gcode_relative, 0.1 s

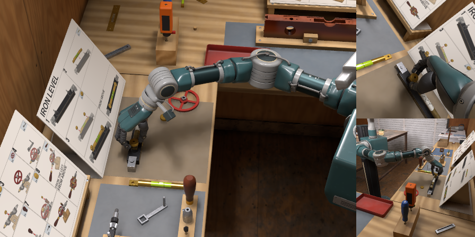R 684 133 62, 0 0 -100, 68 74 0, 26, tips 13 27 125, 24 68 125, 6 68 126, -10 40 59, -22 41 53. Base. Camera 29 1102 1426, 31 -60 -74, -89 -45 -1

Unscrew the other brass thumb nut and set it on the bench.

G91 G1 X0.4 Y-0.3 Z-0.1 A-0.3 B0.1 C-9.4 S33.6
M100 (thumb) 0.1 -1.4 -1.0
M100 (middle) 0.0 1.0 -0.9
M100 (ring) -0.1 -0.4 2.8
M100 (little) 0.8 -2.0 2.9
